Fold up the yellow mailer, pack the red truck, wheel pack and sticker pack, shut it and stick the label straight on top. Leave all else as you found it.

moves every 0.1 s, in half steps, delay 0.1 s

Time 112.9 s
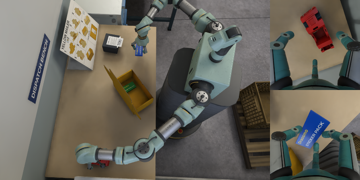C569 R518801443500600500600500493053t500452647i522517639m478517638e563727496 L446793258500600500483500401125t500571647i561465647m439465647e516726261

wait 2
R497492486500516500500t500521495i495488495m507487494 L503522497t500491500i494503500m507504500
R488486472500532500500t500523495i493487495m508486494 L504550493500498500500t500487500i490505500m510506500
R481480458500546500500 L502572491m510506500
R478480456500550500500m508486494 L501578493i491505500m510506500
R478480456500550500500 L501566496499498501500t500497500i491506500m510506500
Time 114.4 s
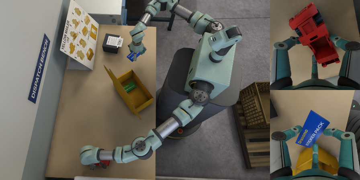C569 R508793426500600500571500430060t500452647i529518641m473517639e549728483 L446811257500600499485499401076t500555647i535478644m465478644e515735264

R472474444501550501500t500522495i484488492 Lt500478497i480514492m520513492
R471474440500550500500t500498498i514507505m486508507 Lt500476496i484515491m514511492
R469472436500550500500t500489499m480512510 L504494501t500475496i488516492m507510495
R472476442500544500500 L504488501t500477497i490517493m504510496
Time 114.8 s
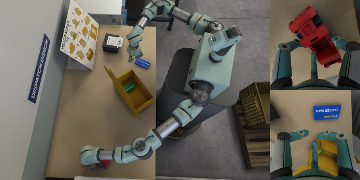C569 R503789417500600501549500413027t500471642i516508635m484508634e543728475 L446811257500600499485499401060t500554647i525479643m479483640e515735264

R483482460t500497499m492505502 Lm503511497
R495490482499514501500i503502500 Li492518494
R501496496499504501500t500497501
Rt500499499 L504494504i493519494m503511498
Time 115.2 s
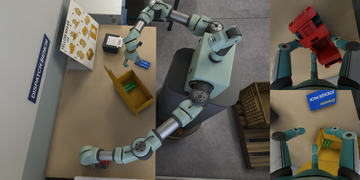C569 R499787409500600501531501405062t500461642i534519642m466519642e539727467 L446810256500600500485500401059t500554647i524480642m479483640e515734264

R503498503
R504498501500504500500t500495504i505503505m495503505 L504494501t500476496i493520494m501511498
R509502505500518500500t500486505i512507505m487507505 L504486501
R516506509500530500500t500482504i518511504m481511504 L504464501i494520494
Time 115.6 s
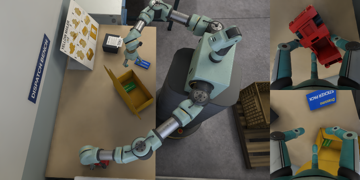C569 R499787409500600500530500405066t500459643i536520643m465520643e539728468 L446810257500600500485500401059t500555647i525481642m479484640e515734264

R525510515500540500500t500481501i517510501m482510501 L504422501m500510498
R533514520500544500500t500487500i512507500 L504398501
R539520523500546500500 L506414503i495520494m499510499
R543522524500546500500t500497500 L506450503
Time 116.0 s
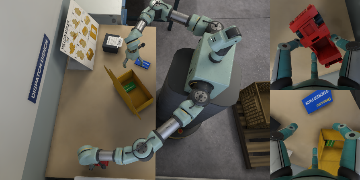C569 R502788410500600500512500401110t500437647i555531647m445531647e540730470 L446801256500600500485500401059t500555646i525482642m479485640e516729262

R548526525500546500500 Lm498510499
R549526526500546500500
R552528526500546500500 L501496501i495519494m497511498
R553528528500544500500
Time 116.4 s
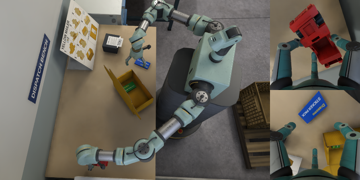C569 R509793414500600500486500401115t500434647i557533647m443532647e544736476 L446795257500600500485500401059t500556646i526482642m478485640e517727261

R555528526500544500500 Lm496511499
R549524524500540500500
R535516516500528500500
hold
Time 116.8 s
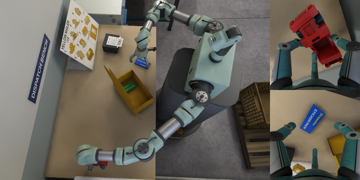C569 R517797419500600500462500408115t500434647i557533647m443532647e549742481 L446795257500600500485500401060t500556646i525482642m478485641e516727261

hold
R503498500500502500500
R501498501 Lt500475496i496518495m496511499
hold
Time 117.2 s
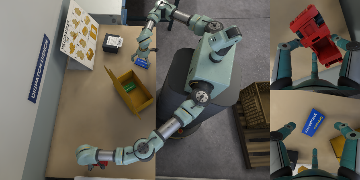C569 R519798419500600500456500410115t500434647i557533647m443532647e551743482 L446795257500600500485500401060t500556646i525482642m478485641e516727261

R503498503
hold
hold
R503498503
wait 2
R504498501
hold
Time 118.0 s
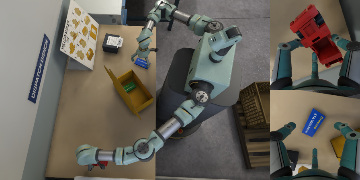C569 R519799420500600500456500410115t500434647i557533647m443532647e551743482 L446795257500600500485500401060t500557646i525483642m477486641e516727261

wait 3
R501526501t500504500i499500500m501500500
R503552500t500512500i492495500m508496500
R503576500t500513500i490494500m510495500
R503578500i490494500m510494500
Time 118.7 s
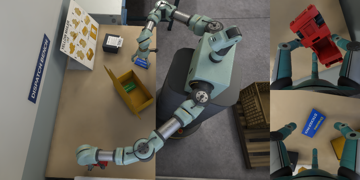C569 R519802420500600500456500410110t500439647i555532647m445532647e551746482 L446795257500600500485500401060t500557646i525483642m477486641e516727261

R501566501i490494500m510494500
R503552503t500502500i490494500m510494500
R501532501t500503500i490494496m510494497
R504518501t500506500i496498500m506497499
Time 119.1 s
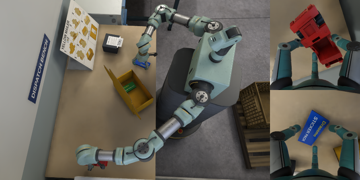C569 R519813420500600500456500410084t500448647i542524647m457525647e553753481 L446795257500600500485500401060t500557646i525483642m477486641e516727261

R503506500t500510498i495498496m504498497
R503502500t500501500i497498499m503498499
Rt500505499i490494496m509494497
Rt500509499i486491496m515491496
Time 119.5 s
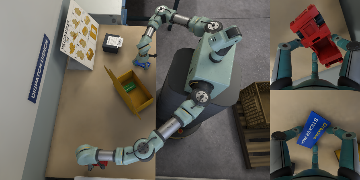C569 R519816420500600500456500410071t500453646i536522644m464522644e553755481 L446795257500600500485500401060t500557646i525483642m477486641e516727261

Rt500513498i485490495m516490495
Rt500514498i488491494m513491494
Ri492492494m508492494
R503498503t500515498m505493496
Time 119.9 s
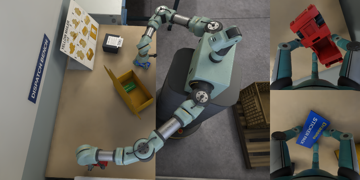C569 R519816420500600500456500410055t500453646i524518641m476518641e553755481 L446795257500600500485500401060t500557646i525483642m477486641e516727261

R503486503i497493497m502493497
R503466503
R503426500
R503396500i499492498m501492498
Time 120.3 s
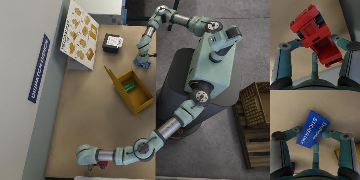C569 R519815420500600500456500410054t500453647i523518639m477518639e553754481 L446795257500600500485500401060t500557646i524483642m477486641e516727261

R503408500
R504444501
Li497517496
hold
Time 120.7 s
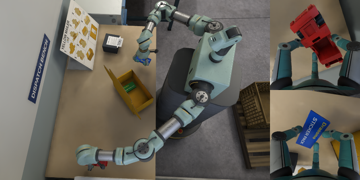C569 R519801420500600500455500410054t500453647i523518639m477518639e551745482 L446795257500600500485500401060t500557646i524483642m477486641e516727261

R501496501t500516497i500491499m500491499
hold
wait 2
R500496500
hold
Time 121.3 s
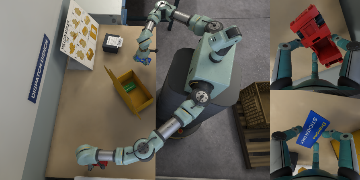C569 R519801420500600500456500410054t500453647i523518639m477518639e551745482 L446795257500600500485500401060t500557646i524483642m476486641e516727261

hold
R503498500t500515497i501490499m499490499
hold
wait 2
Ri502491499m498491499
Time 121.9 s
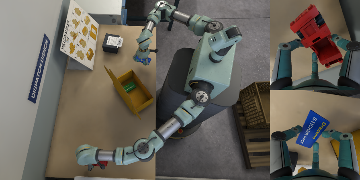C569 R519801419500600500456500410053t500452647i523517639m477517640e551745482 L446795257500600500485500401060t500557646i524483642m476486641e516727261

hold
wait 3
Ri503491499m497491499
hold
hold
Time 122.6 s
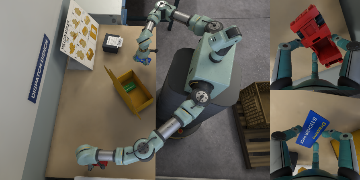C569 R519801419500600500456500410054t500452647i523517639m477517640e551745482 L446795257500600500485500401060t500556646i524483642m476486641e516727261

hold
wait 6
R479472481500484500500 L520468535
R455448461500470500500 L534442567
R433428446500458500500 L546418594i498516496m498511498
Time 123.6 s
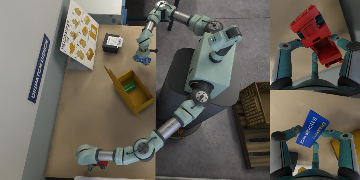C569 R519800419500600500457500410054t500452647i524516640m476517640e550745482 L446795257500600499485500401060t500556646i524483642m476486641e517727261

R430428443500454500500 L551412601
R428434442499454501500 L552412606
R428442439499454501500 L552410606
R425450428499454501500 L551410607
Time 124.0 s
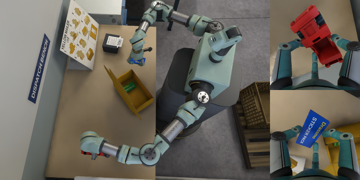C569 R507789410500600500480500402054t500452647i524516640m476517640e541734472 L453782273500600499485499401060t500556646i524483642m476486641e522721255

R428460422500456500500 L552410606
R447474440501468501500 L552412606
R472486466 L552412606
L552410606
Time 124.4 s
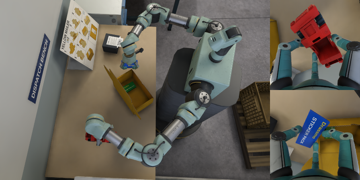C569 R496783398501600500504500400054t500452647i524516640m476517640e534727457 L461768290500600499485499401060t500556646i524483642m476486641e523716256

L552410608
R503496503499500501500 L552410606
L549416600
L535438571
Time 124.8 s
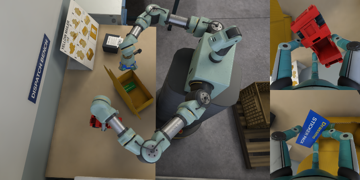C569 R494782397500600501506501400054t500452647i524516640m476517640e533726455 L468755307500600499485499401060t500556646i524483642m476486641e520709260

L521466539e488478522
Le495486512
hold
R504498501
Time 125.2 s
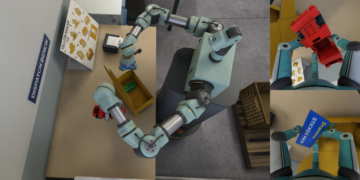C569 R494782397500600500506500400054t500452647i524516640m476517640e533726455 L472747315500600499485499401060t500556646i524483642m476486641e518705264

hold
hold
hold
hold
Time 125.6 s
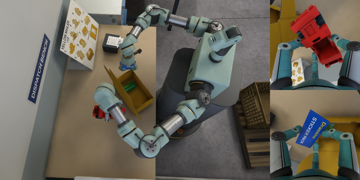C569 R494782397500600500506500400054t500452647i524516640m476517640e533726456 L473747315500600500485500401060t500556646i524483642m476486641e518704264

B499499503
B497496513
B495491529
B492485544
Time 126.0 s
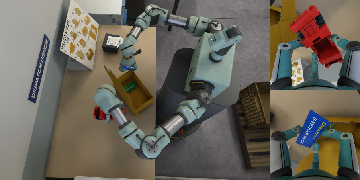C569 R494783395500600500509500400054t500452647i524516640m476517640e533726455 L474748313500600500487500401060t500556646i524483642m476486641e520704263

B490480557
B488477567
B487475575
B486474579
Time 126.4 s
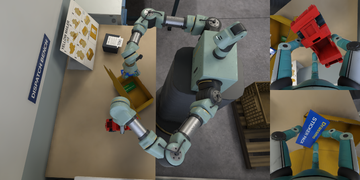C569 R499782382500600500525500403054t500452647i524516640m476517640e527726449 L492747298500600500503500400060t500556646i524483642m476486641e542704257

B486473579
B487474576
B488476569
B490480560
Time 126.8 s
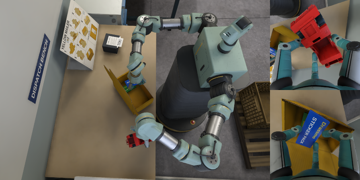C569 R507782366500600500545500411054t500452647i524516640m476517640e520726437 L519747282500600500525500403060t500556646i524483642m476486641e576704253

B492484548
B494489533
B497495517
hold
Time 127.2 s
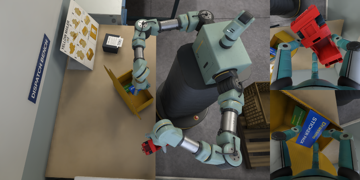C569 R513782358500600500556500417054t500452647i524516640m476517640e517726428 L534747276500600500536500407060t500556646i524483642m476486641e598704254

hold
hold
hold
hold
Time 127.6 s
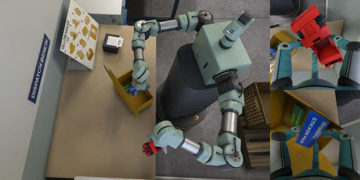C569 R512783357500600500556500417054t500452647i524516640m476517640e517726427 L534748275500600500537500407060t500556646i524483642m476486641e600704254

hold
hold
hold
hold
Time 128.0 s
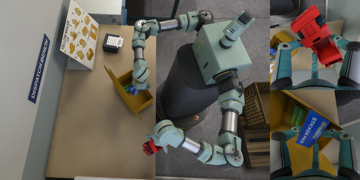C569 R513782357500600500556500417054t500452647i524516640m476517640e517726428 L535747276500600500537500407060t500556646i524483642m476486641e600704254

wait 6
Li499516497m499512498
hold
hold
hold
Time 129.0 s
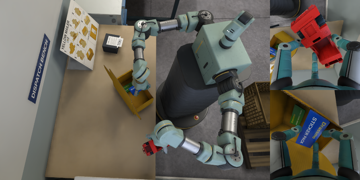C569 R513782357500600500556500417054t500452647i524516640m476517640e517726428 L535747276500600500537500407060t500556646i524483642m476486641e600704254

R497508470
R494516442
R493518439
hold
hold
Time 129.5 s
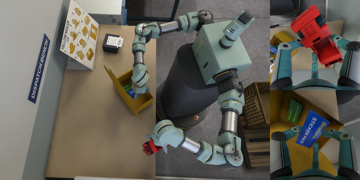C569 R512785351500600500556500417054t500452647i524516640m476517640e518727421 L535747276500600500537500407060t500557646i524483642m476486641e600704254

hold
hold
R502496504
hold
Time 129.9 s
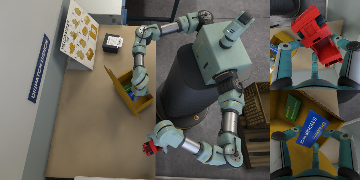C569 R511785349500600500556500417054t500452647i524516640m476517640e519727419 L535747276500600500537500407060t500557646i524483642m476486641e600704254

R501502501
R501532501
R503566503
R502594504
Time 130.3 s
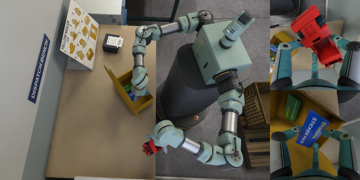C569 R511786349500600500556500417054t500452647i524516640m476517640e519728419 L535747276500600500537500407060t500557646i524483642m476486641e600704254

R502606504 L502496504
R503606503
R503602503
R503582503
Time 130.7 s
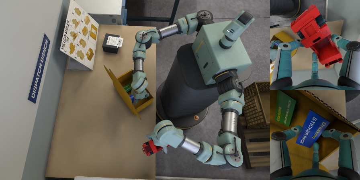C569 R511802349500600500556500417054t500452647i524516640m476517640e520739419 L535747276500600500537500407060t500557646i524483642m476486641e600704254

R503558503
R503530503
hold
hold
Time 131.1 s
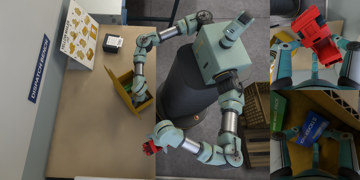C569 R511814349500600500556500417054t500452647i524516640m476517640e521746418 L535747276500600500537500407060t500557646i524483642m476486641e600704254

R501498501
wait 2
Rt500508499i500497500m500497500 L513498539500516500500
R503490503t500499500i499500500m501500500 L526498575500530500500
R503458503t500498500i501501502m499501502 L534500605500544500500
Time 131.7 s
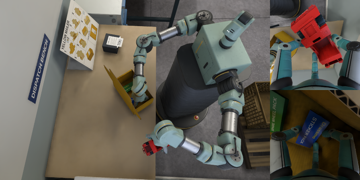C569 R511815349500600500556500417055t500452647i524517640m476517640e521747418 L535747277500600500536500407060t500557646i524483642m476486641e600704254

R502418504t500497500i502501504m498501504 L535500612500548500500
R500386503t500497500i504501506m496501506 L530502609500550500500
R501374501t500492500i514507505m486507505 L524502607500550500500
R501372501i518508503m482508503 L518506604500550500500
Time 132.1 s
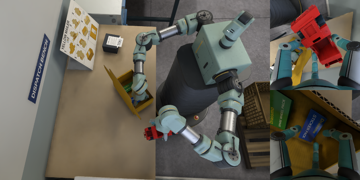C569 R511805349499600500556500417060t500449647i526518644m474519644e520741419 L540748293500600499511499401060t500557646i524483642m476486641e597704256

R502378510t500497500i517508501m483507501 L511508603501548499500
R500406547t500501500i511505500m489504500 L503512603501548499500
R498442588i506502500m494502500 L494516604501548499500
R495470623i504501500 L484524605501550501500
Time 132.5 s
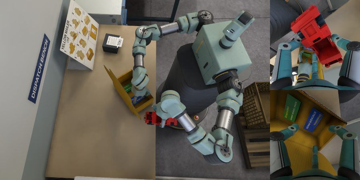C569 R511786350499600500556500417090t500443647i544527647m456526647e518727421 L541749310500600499484499401060t500557646i524483642m476486641e588703260

R494482639m498501500e484502629 L474530607501550501500
R494484642e492504632 L463538608501550501500
R496486640e501500634 L453544607500548500500
R495486637 L442552607500546500500
